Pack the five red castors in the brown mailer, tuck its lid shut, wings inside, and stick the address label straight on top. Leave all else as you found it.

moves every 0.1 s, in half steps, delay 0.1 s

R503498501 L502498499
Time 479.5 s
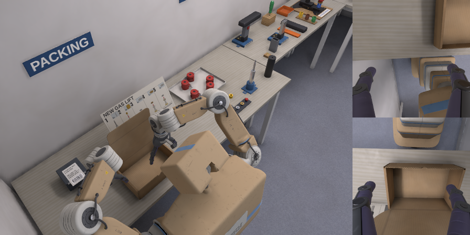C548 R472764433500600500426500433126t500426646i500574647e529691441 L420758382500600500574500567126t500575646i500426647e422688326

R504496500 L504494500
R504488498e495496503 L504486500e496494506
R504478498e492490506 L504478498e492488506
R502470499e490482507 L502470499e490478507
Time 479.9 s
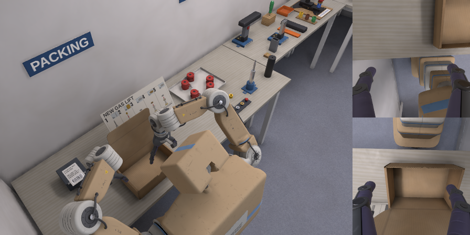C548 R473763433500600500426500433126t500426646i500574647e529691441 L420756382500600500574500567126t500575646i500426647e422688326

R502462499e491474505 L503462501e493470508
R504454498e493468499 L504454498e496464509
R504446498e494464496 L504446498501500502500e502460508
R504448500e495464494 L504448500e504460507
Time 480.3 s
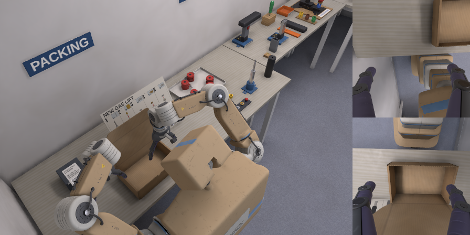C548 R473754432500600500426500433126t500426646i500574647e528685442 L420747382500600500574500567126t500575646i500426647e420681326

R503452501e495464496 L503452501e506460508
R503456501e495464498 L503454501e505458506
R504458498e496466500 L504456498e503460505
R504460498e496466500 L504460498e500462504
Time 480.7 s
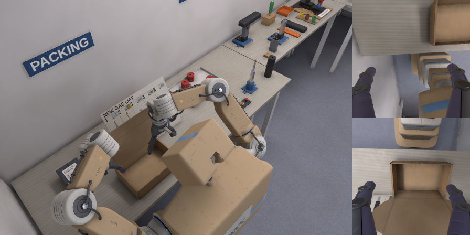C548 R473744433500600500426500433126t500426646i500574647e527676441 L420737382500600500574500567126t500575646i500426647e421672327

R503458501e496464500 L503458501e503460505
R503456501e496462497 L503454501e505458506
R504458500e496462497 L504456500e503460505
R504456498e498462496 L504456498e503460505
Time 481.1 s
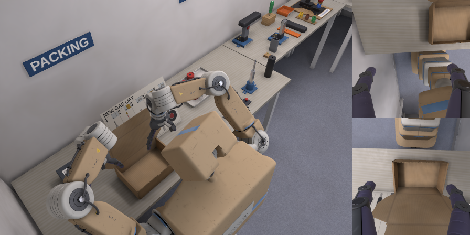C548 R473734433500600500426500433126t500426646i500574647e527668441 L420727382500600500574500567126t500575646i500426647e422663327

R502458499e496464497 L502460499e502460504
R503458501e498462496 L503456501e503460505
R504460500e499462498 L504458500e501462506
R504458498e499462498 L504458500e500460504
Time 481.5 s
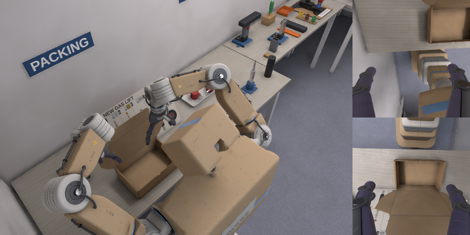C548 R472726433500600500426500433126t500426646i500574647e527659440 L420719382500600500574500567126t500575646i500426647e423653327

R504456498e499460498 L504456498e502458504
R504458500e499460498 L504458498e503460505
R504460500e499462498 L504458500e501462506
R503458501e496462497 L503458501e501460506
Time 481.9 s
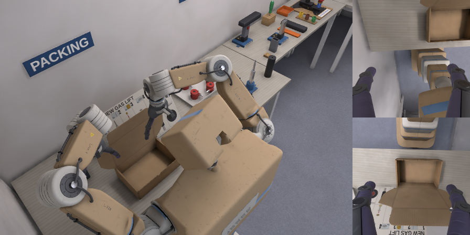C548 R473717433500600500426500433126t500426646i500574647e527650439 L420710382500600500574500567126t500575646i500426647e423644327

R502456499e497460499 L503456501e501458506
R504454498e499458498 L504454498e503456505
R504458500e497462499 L504458498e501460506
R504458500e497462499 L504458500500500500500e501460506
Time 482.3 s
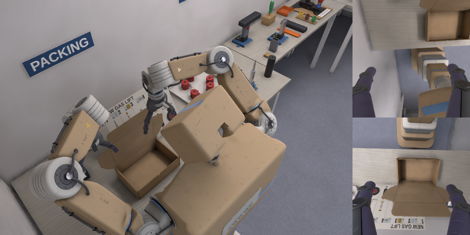C548 R472707433500600500426500433126t500426646i500574647e527641439 L420701382500600500574500567126t500575646i500426647e423635327

R504464500e497464504 L504462500e498462505
R504470500e497468508 L504470500e494466505
R502480499e498478505 L504480498e494478505
R502490499 L502488499500500500500
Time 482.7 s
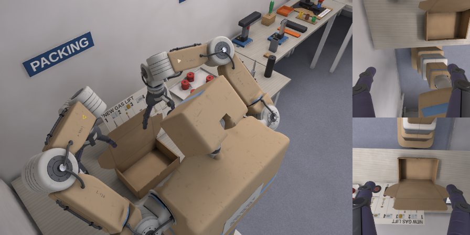C548 R472700433500600500426500433126t500426646i500574647e527633440 L420694382500600500574500567126t500575646i500426647e423627327

hold
hold
hold
R506496499
B499499503
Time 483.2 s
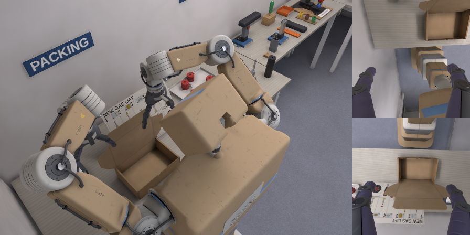C548 R472700433500600500426500433126t500426646i500574647e527632440 L420693382500600500574500567126t500575646i500426647e422626327

B498495509
B497491517
B495487525
B493482533
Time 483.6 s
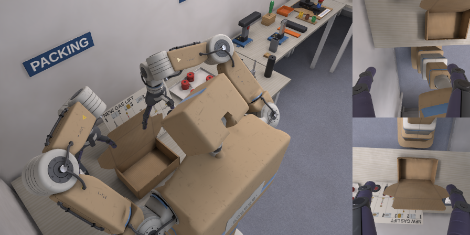C548 R472700432500600500428500431126t500426646i500574647e527631441 L421693380500600500572500569126t500575646i500426647e425626325

B491478541
B490474549
R504498500 B489471555
B488468560
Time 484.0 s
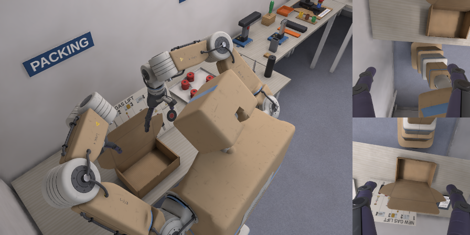C548 R473700429500600500437500423126t500426646i500574647e526631445 L429693371500600500563500578126t500575646i500426647e440626318

B487465566
B486462571
B486460575
B486459577
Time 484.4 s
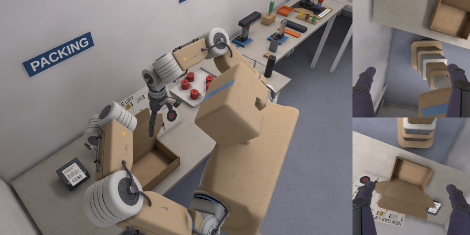C548 R475700425500600500453500412126t500426646i500574647e524632451 L443693360500600500546500589126t500575646i500426647e464626309

B485457580
B484457579
B484456581
B485455583
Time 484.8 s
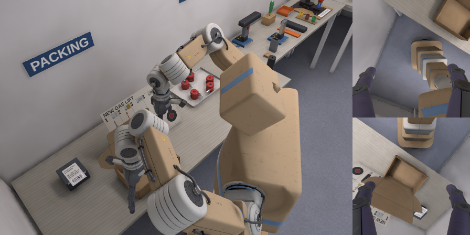C548 R479700422500600500476500403126t500426646i500574647e520632458 L463693350500600500524500597126t500575646i500426647e496626306

B485457580
B485457580
B486459577
B486460574
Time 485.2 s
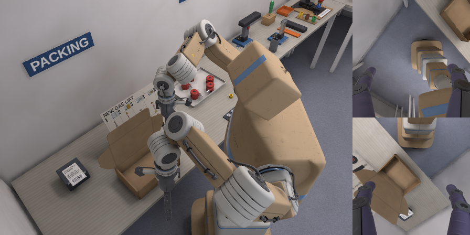C548 R483700418500600500500500400126t500426646i500574647e514632463 L486693345500600500499500600126t500575646i500426647e528626311

B487464567
B488467562
B488469558
B489472551
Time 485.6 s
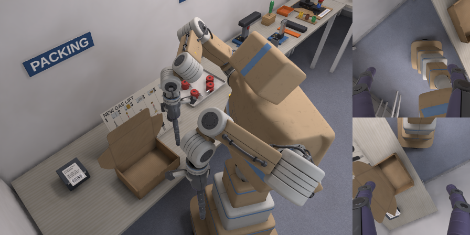C548 R487700417500600500522500402126t500426646i500574647e508632467 L506693346500600500478500598126t500575646i500426647e554626321

B491476545
B493480537
B494484530
B495488523
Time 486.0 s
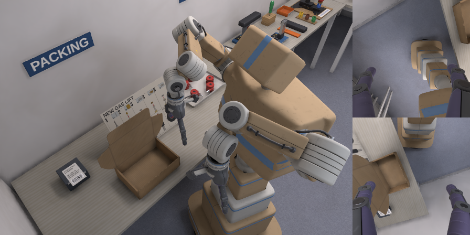C548 R491700416500600500535500406126t500426646i500574647e504632469 L518693349500600500465500594126t500575646i500426647e570626330

B497493514
B498497506
hold
hold
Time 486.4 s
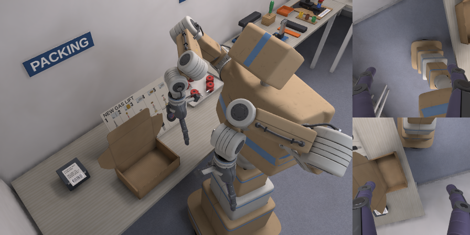C548 R492700416500600500540500408126t500426646i500574647e502632469 L523693350500600500460500592126t500575646i500426647e575626334

hold
hold
hold
R501520520500504500500t500510500i500490500e482504518
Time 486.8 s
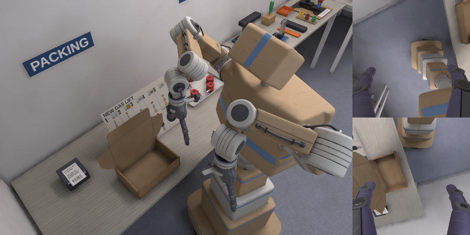C548 R492700416500600500540500408126t500426646i500574647e502632470 L523693350500600500460500592126t500575646i500426647e575626334

R498544537501508502500t500512500i500488500e468506539
R493564553501510502500t500511500i500489500e461508551
R493578562501514502500t500508499i500490499e457516553
R495584565500516500500t500506500i500489500e450530548
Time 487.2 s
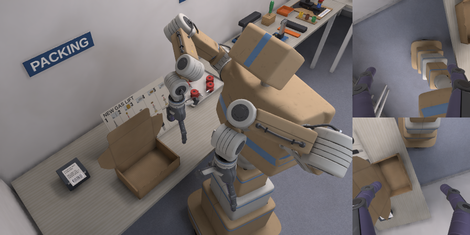C548 R490711424499600501534502406106t500438646i500561647e497632477 L523693350500600500460500592126t500575646i500426647e575626334

R493582562500514500500t500505500i500489500e448540540
R493584562501514502500t500506500i500488500e451544536
R494586564501512502500t500507500i500489500e456546533
R495586565501512502500t500508500i500496500
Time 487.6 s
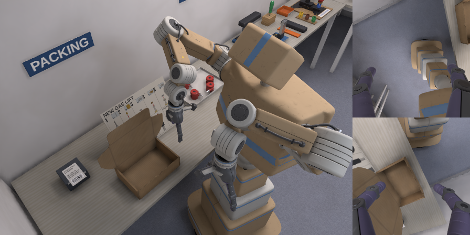C548 R489730437498600502523502403085t500446646i500547647e486640486 L523693350500600500460500592126t500575646i500426647e575626334

R495584565501514502500t500508500i500496500
R495582565501514502500t500508500
R495582565502514504500t500502500i500488499
R498580566502514504500i500499500
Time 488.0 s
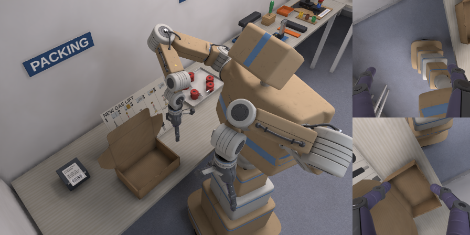C548 R487750451498600503513503401070t500456646i500542647e478651494 L523693350500600500460500592126t500575646i500426647e575626334

R499578568501514502500i500499500
R501576569501514502500t500502500i500505500
R503576572502516504500t500503500
R505572576502516504500e489574557
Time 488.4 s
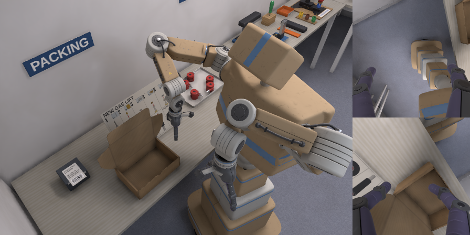C548 R487768466497600504502504400068t500456646i500540647e472665502 L523693350500600500460500592126t500575646i500426647e575626334

R507570580502516504500e496582572
R512566581500516504500e508578581
R513560583500516504500e519570587
R518554588502518504500e529558593
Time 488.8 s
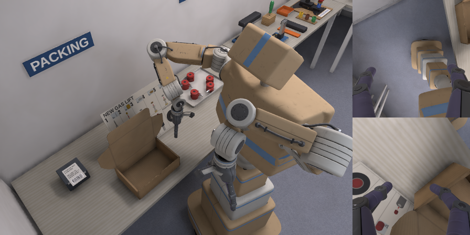C548 R488783484495600505490504401068t500457646i500542646e472682517 L522693350500600500460500592126t500575646i500426647e575626334

R523548589502520504500e545556598
R527538592500520504500e563542610
R529530597500518504500e582530613
R534520597500518504500
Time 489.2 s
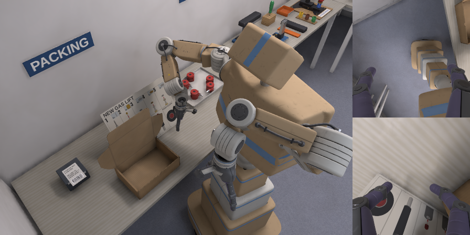C548 R493794504494600506475504403068t500457646i500542646e482694539 L522693350500600500460500592126t500575646i500426647e575626334

R537510598500520504500
R541500598500522504500
R542494595500520504500
R542488595500518504500
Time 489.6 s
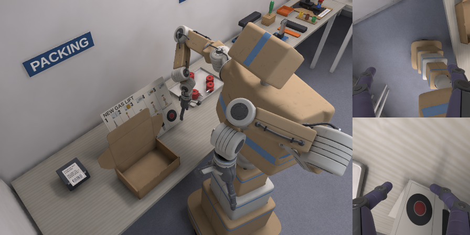C548 R501796526492599508460504408068t500457646i500542646e505692562 L523693350500600500460500592126t500575646i500426647e575626334

R540484596502518504500
R539480599502520504500
R538480597500520504500
R536480601500520504500
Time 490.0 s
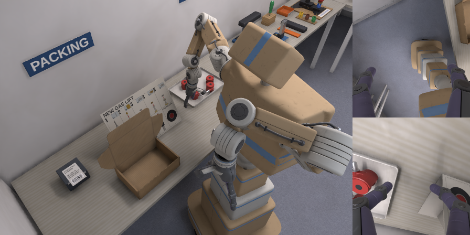C548 R509793547491599510447503415068t500457646i500542646e531682572 L523693350500600500460500592126t500575646i500426647e575626334

R531482601500518504500
R527488601500518504500
R519492596500518504500
R514496576500514504500
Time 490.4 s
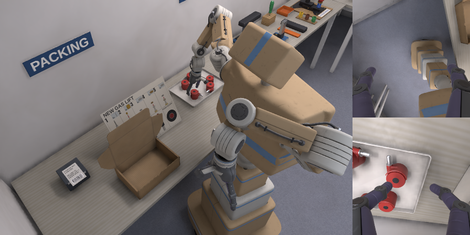C548 R515790569489599511436501423068t500457646i500542646e549673572 L523693350500600500460500592126t500575646i500426647e575626334

R511498553502510504500
R506498526501506502500
R503496505
hold
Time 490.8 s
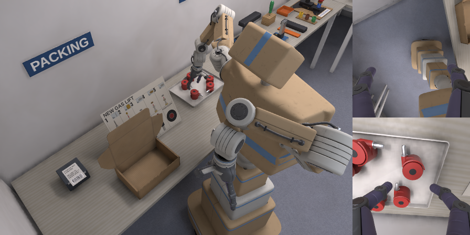C548 R517790579488599511431500428068t500457646i500542646e552672571 L522693350500600500460500592126t500575646i500426647e575626334

hold
hold
hold
R504496498
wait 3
R504512498500506500500t500502500i500496500
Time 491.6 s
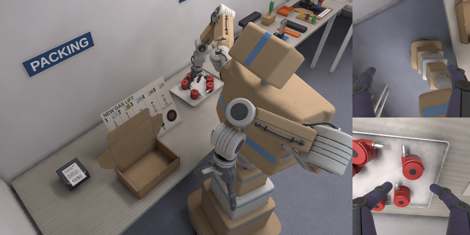C548 R517790579488599511431500428068t500457646i500542646e553672571 L523693350500600500460500592126t500575646i500426647e575626334

R503530496500512500500t500506499i500490499
R503544496500512500500t500503500i500496500
R503550496500512500500t500499500i500502500
R503540496
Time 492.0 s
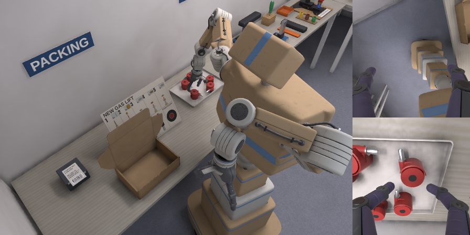C548 R517798579489599512425500433058t500461646i500536646e549677572 L522693350500600500460500592126t500575646i500426647e575626334

R503526496501504502500
R502512499
R502502499500500500500
hold
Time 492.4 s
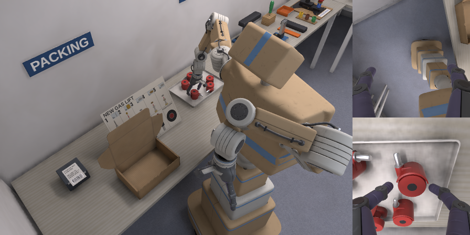C548 R517804579489599513423500436065t500459646i500540646e546682573 L523693350500600500460500592126t500575646i500426647e575626334

hold
Rt500505500i500495500
hold
Rt500505500i500495500
Rt500505500i500495500
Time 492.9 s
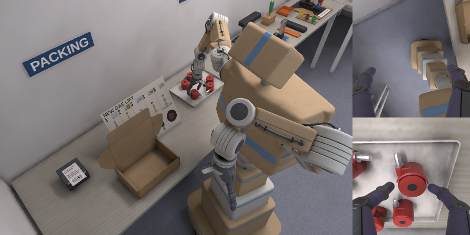C548 R517804578489599513424500435058t500462646i500537646e546682573 L522693350500600500460500592126t500575646i500426647e575626334

Rt500505500i500495500
Rt500505500i500495500
Rt500505500i500495500
Rt500505500i500499500
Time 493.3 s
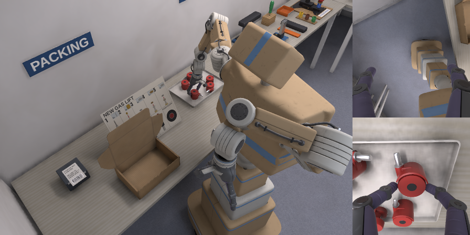C548 R517804578489599513424500435048t500468646i500532646e546682573 L523693350500600500460500592126t500575646i500426647e575626334

Rt500504499i500494499
Rt500512496i500481495
Rt500520493i500469489
Rt500521493i500467488
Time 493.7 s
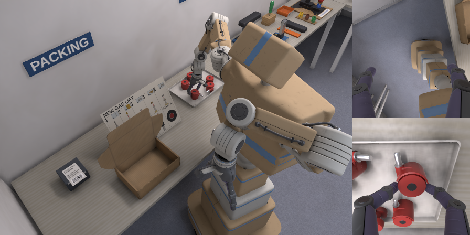C548 R517804578489599513424500435043t500471646i500530646e546682573 L523693350500600500460500592126t500575646i500426647e575626334

Rt500522493i500467488
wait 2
R502470499
R502440499
R505416497e542442490
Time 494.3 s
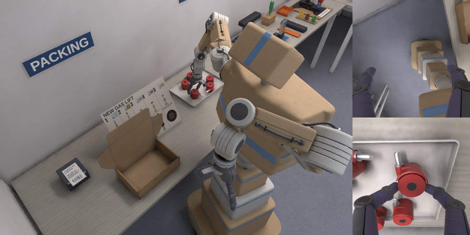C548 R517801579489599513424500435042t500471646i500529646e547680573 L522693350500600500460500592126t500575646i500426647e575626334

R506406490
R510432463500496500500
R513474433500494500500
R507514416500494500500
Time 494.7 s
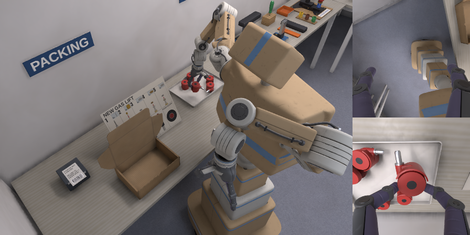C548 R518785575489599513424500435040t500472645i500528646e555668570 L523693350500600500460500592126t500575646i500426647e575626334

R499536406500494500500
R487540403498492501500e445556515
R475532407498492501500e420554510
R466526407500492500500e376548498
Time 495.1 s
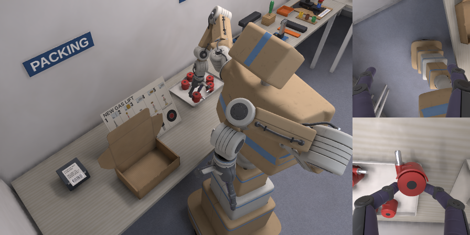C548 R517791556488599512428500431040t500472645i500528646e547676572 L522693350500600500460500592126t500575646i500426647e575626334

R461520405500492500500e351546481
R456514406499492498500e359552466
R454512405497494499500
R452504406497494499500
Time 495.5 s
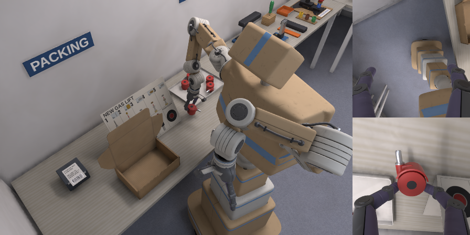C548 R508797535488599512432500426040t500472645i500528646e518687569 L522693350500600500460500592126t500575646i500426647e575626334

R451496408500492500500
R447486406500492500500
R450480411500494500500e404520399
R452474410503494501500
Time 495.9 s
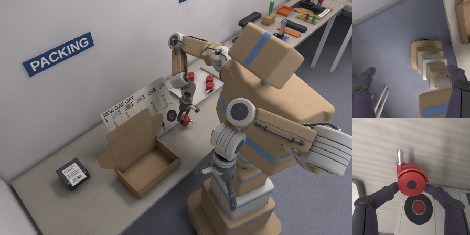C548 R497797515488599510437499422040t500472645i500528646e495698553 L522693350500600500460500592126t500575646i500426647e575626334

R457468412503492501500e422488396
R463462409500492500500e434464392
R465456410500492500500e446450393
R470450410500490500500e460446399
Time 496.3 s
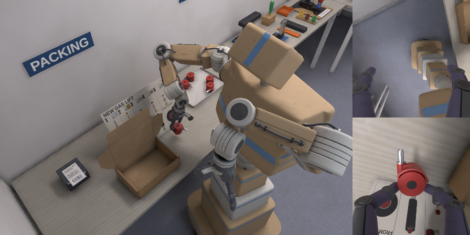C548 R487790495487599509442500419040t500472645i500528646e477695530 L522693350500600500460500592126t500575646i500426647e575626334

R473448411500490500500e472442409
R474450410500490500500e481440406
R473452408500490500500
R466462407500490500500
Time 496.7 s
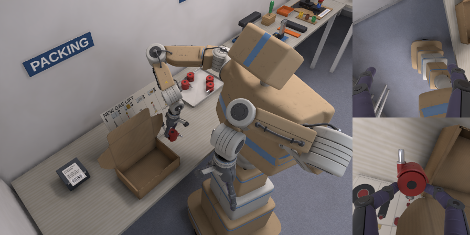C548 R480780475486599509448500415040t500472645i500528646e470683508 L523693350500600500460500592126t500575646i500426647e575626334

R459474411498490501500
R449486414498490501500
R443500419498492501500
R436510423498492501500e510510432
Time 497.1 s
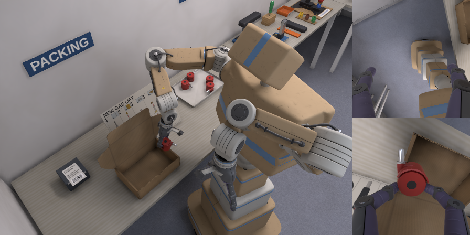C548 R470775456485599508454500411040t500472645i500528646e470678494 L523693350500600500460500592126t500575646i500426647e575626334

R437516433498494501500
R447514449498494501500
R463510467
R482504487499498503500
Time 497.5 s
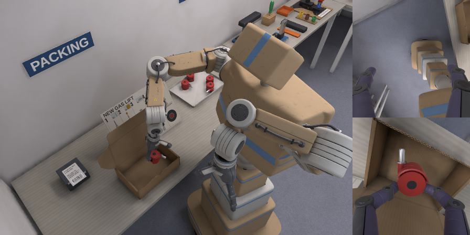C548 R457778440486599507458501409040t500472645i500528646e472681481 L523693350500600500460500592126t500575646i500426647e575626334

hold
hold
hold
hold
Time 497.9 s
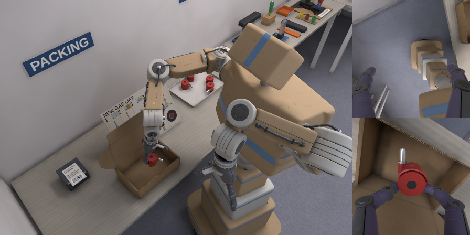C548 R454779438485599507459500409040t500472645i500528646e473682478 L523693350500600500460500592126t500575646i500426647e576626334

hold
hold
R502498504
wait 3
R502518504
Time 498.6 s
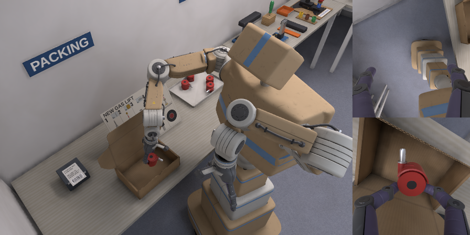C548 R454779438485599507459500409040t500472645i500528646e473682479 L523693350500600500460500592126t500575646i500426647e575626334

R502542504
R503564501
R503574501
R502570504
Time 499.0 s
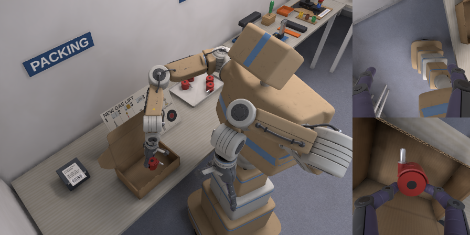C548 R454790438485599507459500409040t500472645i500528646e473689477 L523693350500600500460500592126t500575646i500426647e575626334

R504558503
R503542501e512528483
R503528501
R503512501
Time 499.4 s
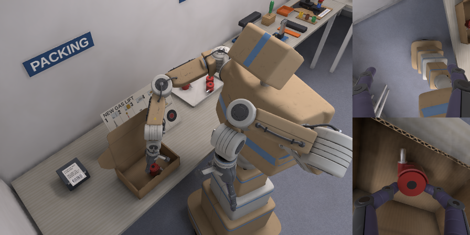C548 R454803438485599507459500409040t500472645i500528646e476698474 L523693350500600500460500592126t500575646i500426647e576626334

hold
hold
R502498504t500516495i500476492
Rt500506499i500492499
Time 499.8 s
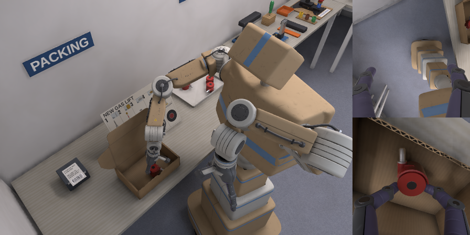C548 R454804438485599507459500409040t500472645i500528646e476699474 L523693350500600500460500592126t500575646i500426647e575626334

Rt500499500i500501500
Rt500497500i500503500
Rt500495500i500504500
Rt500491500i500508500
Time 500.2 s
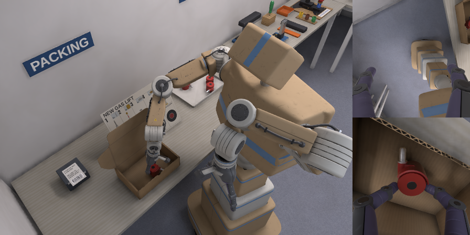C548 R454804439485599507459500409046t500469646i500531646e476699474 L523693350500600500460500592126t500575646i500426647e575626334

hold
Rt500496500i500504500
hold
hold
R501492502
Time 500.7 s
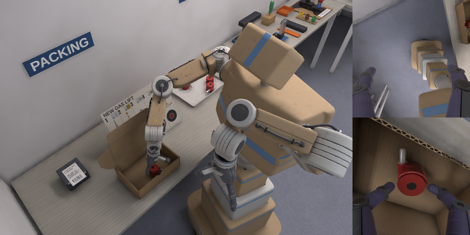C548 R454804439485599507459500409060t500462646i500538646e476699474 L523693350500600500460500592126t500575646i500426647e575626334

R501468502
R505440504
R517418516502498499500
R529414535503494496500
